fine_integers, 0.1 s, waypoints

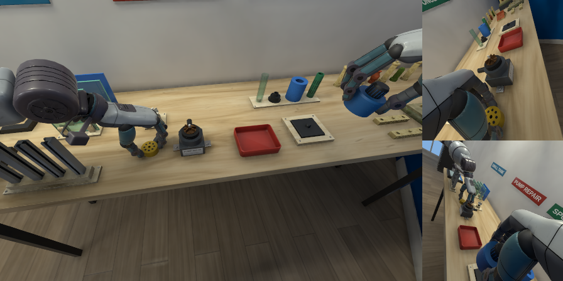R 578 -307 1046, 9 19 -98, 40 89 21, 49, tips 21 22 153, 30 93 155, 6 91 155. L 551 205 872, 0 0 -100, -70 72 0, 38, tips 21 -27 153, 30 -85 155, 6 -86 155. Camera 245 5 1267, 65 4 -75, 7 -100 0
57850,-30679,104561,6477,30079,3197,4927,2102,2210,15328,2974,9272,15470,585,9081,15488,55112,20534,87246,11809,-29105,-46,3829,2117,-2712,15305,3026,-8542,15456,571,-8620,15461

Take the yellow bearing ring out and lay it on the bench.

57794,-30683,104571,6445,30074,3170,3476,2382,6611,13933,2902,6339,14665,661,7373,14973,55076,20626,87316,11635,-29148,-87,2391,2170,-2856,15256,3018,-8445,15406,569,-8569,15406
